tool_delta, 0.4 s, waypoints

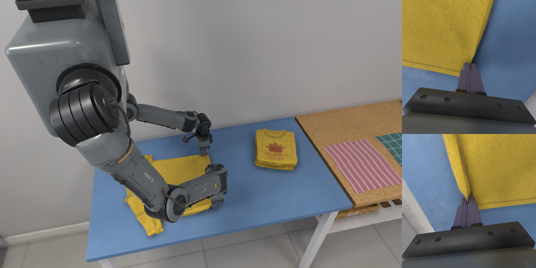R 19 1069 697, 0 100 -1, -20 0 98, 4. L -30 1069 999, 0 100 0, -19 0 98, 2. Base. Camera 1895, -3 68 73, 100 4 0

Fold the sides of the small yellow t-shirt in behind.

R454500500500500500496 L457501500500500500499 B500500500
